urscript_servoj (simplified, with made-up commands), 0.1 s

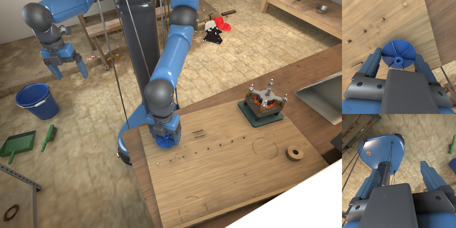R joints 12 -35 138 0 -103 -12, 216 -245 158, 0 0 -100, 0 -100 0, 94. L joints -16 5 85 0 -89 -7, 450 110 43, 1 0 -100, -40 -92 0, 77. Torso joints 800. Base. Camera 812 155 635, -62 -3 -79, 3 100 -6
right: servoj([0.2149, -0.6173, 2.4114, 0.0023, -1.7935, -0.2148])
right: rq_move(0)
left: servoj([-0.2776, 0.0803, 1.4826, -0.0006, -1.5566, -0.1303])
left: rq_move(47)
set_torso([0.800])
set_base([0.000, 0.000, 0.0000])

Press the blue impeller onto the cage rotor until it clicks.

right: servoj([0.2125, -0.6180, 2.4122, 0.0020, -1.7932, -0.2126])
left: servoj([-0.1866, 0.0214, 1.6131, -0.0004, -1.6285, -0.1697])
left: rq_move(79)
set_base([0.000, 0.000, -0.0002])
